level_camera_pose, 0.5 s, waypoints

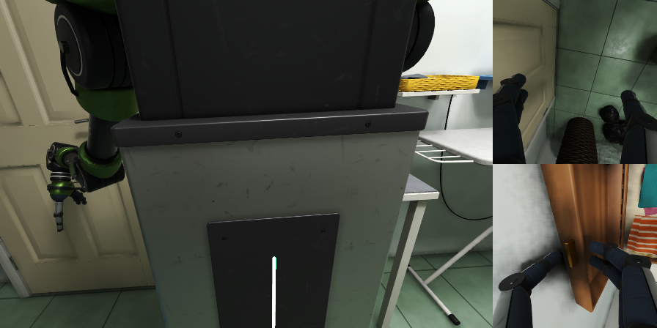R 126 138 1101, -4 82 57, -4 57 -82, 38, tips 0 -28 146, 12 27 147, -12 27 147. L -695 498 753, -11 99 11, 10 12 -99, 126, tips 0 75 145, 12 -74 147, -12 -74 147. Base. Camera 1200, -1 39 92, 100 4 0
R532534525496582557496557418038t500500500i500500500m500500500 L326624438489599511510512401126t500500500i500500500m500500500 B500500500

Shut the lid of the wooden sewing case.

R532535526496582557496557418038t500501500
